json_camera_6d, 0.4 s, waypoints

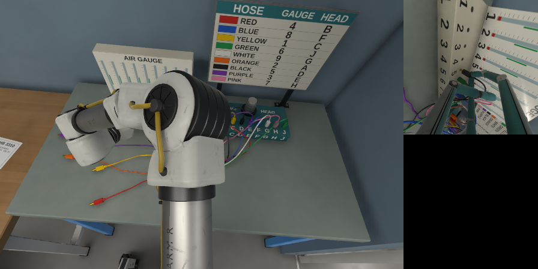R -207 -91 764, 27 -43 86, 34 -79 -51, 34, tips 0 53 154, 8 3 199, -6 5 200. Base. Camera 692, 6 -53 -84
{"arm": {"position": [-0.207, -0.091, 0.764], "rotation": [-0.900, -0.431, 0.064, 0.343, -0.792, -0.505], "gripper": 0.034, "thumb": [0.000, 0.053, 0.154], "index": [0.008, 0.003, 0.199], "middle": [-0.006, 0.005, 0.200]}, "base": [0.000, 0.000, 0.000]}

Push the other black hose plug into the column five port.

{"arm": {"position": [-0.208, -0.083, 0.773], "rotation": [-0.914, -0.375, 0.153, 0.285, -0.864, -0.414], "gripper": 0.021, "thumb": [0.000, 0.054, 0.154], "index": [-0.006, 0.000, 0.195], "middle": [0.007, 0.000, 0.194]}, "base": [0.000, 0.000, 0.000]}
